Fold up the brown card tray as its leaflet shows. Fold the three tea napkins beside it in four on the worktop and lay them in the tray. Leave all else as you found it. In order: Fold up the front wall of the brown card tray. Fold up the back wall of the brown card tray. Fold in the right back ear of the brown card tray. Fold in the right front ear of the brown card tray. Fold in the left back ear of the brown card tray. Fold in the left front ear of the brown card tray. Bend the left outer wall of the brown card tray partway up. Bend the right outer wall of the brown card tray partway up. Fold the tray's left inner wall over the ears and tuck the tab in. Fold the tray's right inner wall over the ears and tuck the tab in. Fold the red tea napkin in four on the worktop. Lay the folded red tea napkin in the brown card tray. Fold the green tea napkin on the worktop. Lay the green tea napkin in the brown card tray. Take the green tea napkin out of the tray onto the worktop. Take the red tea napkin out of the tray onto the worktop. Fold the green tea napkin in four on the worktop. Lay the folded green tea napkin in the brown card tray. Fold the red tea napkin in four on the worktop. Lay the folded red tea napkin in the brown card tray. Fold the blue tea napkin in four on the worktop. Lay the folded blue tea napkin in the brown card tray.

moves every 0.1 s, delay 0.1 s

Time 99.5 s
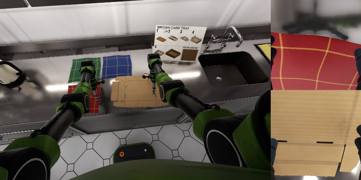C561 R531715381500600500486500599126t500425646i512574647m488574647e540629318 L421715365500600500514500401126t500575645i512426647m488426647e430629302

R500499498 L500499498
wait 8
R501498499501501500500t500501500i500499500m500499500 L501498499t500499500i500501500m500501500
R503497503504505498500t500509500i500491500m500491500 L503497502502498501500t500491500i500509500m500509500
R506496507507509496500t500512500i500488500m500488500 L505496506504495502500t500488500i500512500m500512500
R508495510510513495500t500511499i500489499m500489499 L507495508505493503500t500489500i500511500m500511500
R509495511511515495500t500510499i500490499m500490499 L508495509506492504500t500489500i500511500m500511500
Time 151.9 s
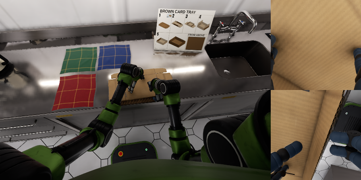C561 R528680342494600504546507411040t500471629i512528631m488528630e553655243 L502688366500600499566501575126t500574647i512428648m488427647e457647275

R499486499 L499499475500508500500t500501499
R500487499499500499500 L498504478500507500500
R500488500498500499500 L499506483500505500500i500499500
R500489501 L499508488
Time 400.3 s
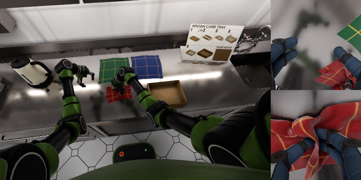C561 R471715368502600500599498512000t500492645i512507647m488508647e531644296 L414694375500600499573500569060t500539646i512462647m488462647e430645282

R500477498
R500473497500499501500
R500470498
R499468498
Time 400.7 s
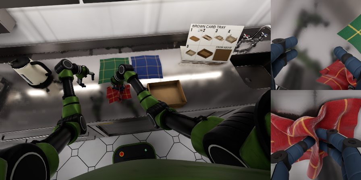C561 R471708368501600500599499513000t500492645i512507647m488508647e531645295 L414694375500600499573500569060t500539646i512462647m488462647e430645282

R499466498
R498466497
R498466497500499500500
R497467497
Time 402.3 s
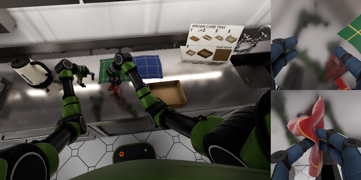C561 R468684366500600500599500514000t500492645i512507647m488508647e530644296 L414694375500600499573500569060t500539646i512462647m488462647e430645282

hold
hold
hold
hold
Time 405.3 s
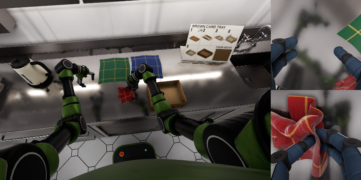C561 R496710369489599498598511515000t500492645i512507647m488508647e544650290 L414694375500600500573500569060t500539646i512462647m488462647e430645282

R515508500500500502500
R513506500
R511504500t500531481
R510503500500500501500
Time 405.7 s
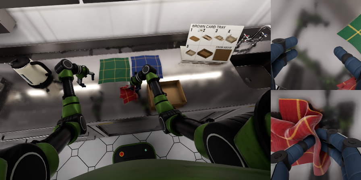C561 R500713369487599498598513515000t500492645i512507647m488508647e546650289 L414694375500600499573500569060t500539646i512462647m488462647e430645282

R509503500
R507502499
hold
hold
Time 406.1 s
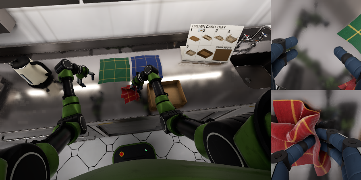C561 R503714369486599498598514515000t500492645i512507647m488508647e547650289 L414694375500600499573500569060t500539646i512462647m488462647e430645282

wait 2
Rt500526484i500480489m500480489
R500499499500501500500t500505495i500499497m500499497
Rt500480500i500521500m500521500
Rt500472501i500528500m500525501
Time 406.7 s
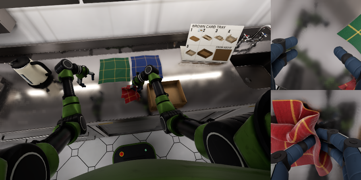C561 R503714369486599498598514514000t500492644i512509646m488509646e547650289 L414694375500600499573500569060t500539646i512462647m488462647e430645282

R501498499t500470502i500527501m500527501
R501497499t500484500i500515500m500515500
R501495499t500494500i500506500
R501493499
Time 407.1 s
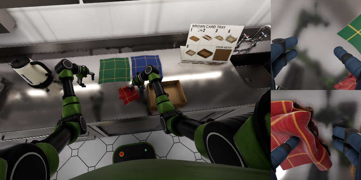C561 R503714369486599498598514514058t500462646i512536647m488536647e547650289 L414694375500600499573500569060t500539646i512462647m488462647e430645282

R500491499
R500488499500500499500
R500484499501500497500
R499480499501500496500
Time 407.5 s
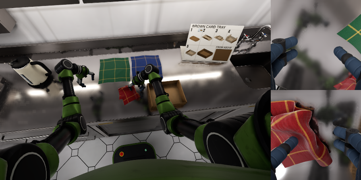C561 R503711369487599498598513514059t500461646i512537647m488537647e547651288 L414694375500600499573500569060t500539646i512462647m488462647e430645282

R499475499501500496500
R498471499501500496500
R498467498501500495500
R497464498501500494500
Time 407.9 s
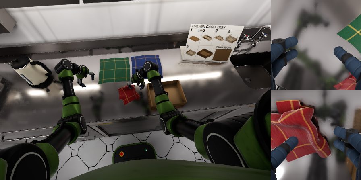C561 R503703369491600499599509514059t500461646i512537647m488537647e546651288 L414694375500600499573500569060t500539646i512462647m488462647e430645282

R497463498500500494500
R498464499500500494500
R499469499
R500474499500500497500
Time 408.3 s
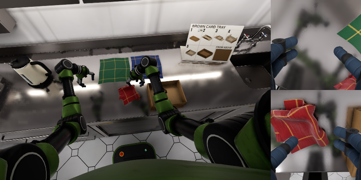C561 R502692369498600500599502514059t500461646i512537647m488537647e545650289 L414694375500600499573500569060t500539646i512462647m488462647e430645282

R500482499500500498500
hold
hold
hold
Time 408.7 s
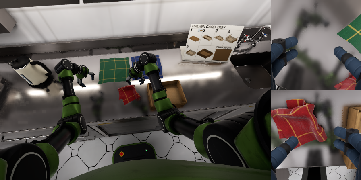C561 R502687369500600500599500514059t500461646i512537647m488537647e544649290 L414694375500600499573500569060t500539646i512462647m488462647e430645282

hold
R499502496500498500500i500499500
R497504492501496500500t500506499i500496499m500496499
R495507487501494500500t500503500i500498500m500498500
R493508485501493500500t500507499i500494499m500494499
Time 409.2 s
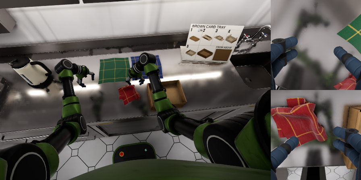C561 R501688368500600500599500516054t500464645i512535646m488536646e544650290 L414694375500600499573500569060t500539646i512462647m488462647e430645282

R492509483500493500500t500499500i500501500m500500501
R491511481500492500500i500501500m500501500
R490512479500491500500
R489513478500490500500
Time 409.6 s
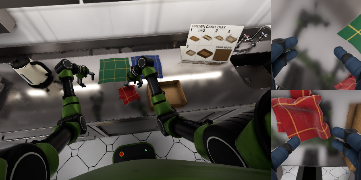C561 R499691363500600500597500524053t500465645i512534646m488535647e544651287 L414694375500600499573500569060t500539646i512462647m488462647e430645282

R489513477500489500500
R489514476500489500500
R490514477500490500500
R490512478500490500500
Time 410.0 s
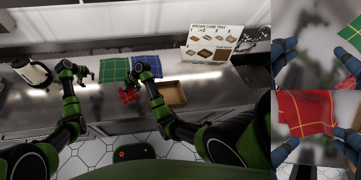C561 R495695356500600500594500535054t500464645i512535646m488535646e543652283 L414694375500600499573500569060t500539646i512462647m488462647e430645282

R491511480500491500500
R492510482500492500500
R493509485500493500500
R494508486500494500500
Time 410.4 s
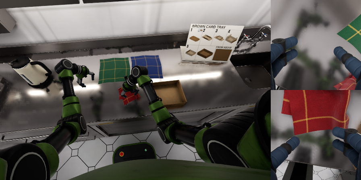C561 R492699351500600501590499544054t500464645i512535646m488535646e543653280 L414694375500600499573500569060t500539646i512462647m488462647e430645282

hold
hold
hold
hold
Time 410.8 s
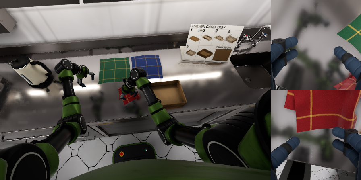C561 R491701348501600500588499548054t500464645i512535646m488535646e543654278 L414694375500600499573500569060t500539646i512462647m488462647e430645282

R499504499500498500500
R499508498500497500500
R498513498500496500500
R498517498500496500500
R498520498500496500500
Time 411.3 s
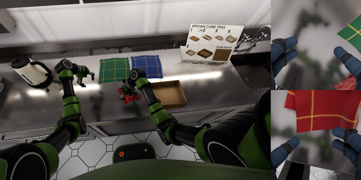C561 R490703348501600500587499550054t500464645i512535646m488535646e543654278 L414694375500600499573500569060t500539646i512462647m488462647e430645282

R499521498500496500500
R500521499
R500521499
R500518499
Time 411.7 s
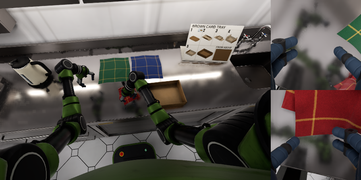C561 R490709347501600500585499553054t500464645i512535646m488535646e543653279 L414694375500600500573500569060t500539646i512462647m488462647e430645282

R501515499
R501510499
R501505499
hold
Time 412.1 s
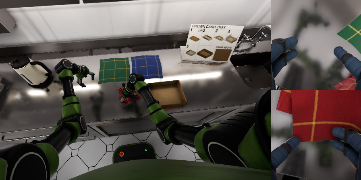C561 R490715347501600500584499554054t500464645i512535646m488535646e543653279 L414694375500600499573500569060t500539646i512462647m488462647e430645282

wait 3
R501501499
R501502499
R501503499
R500503499
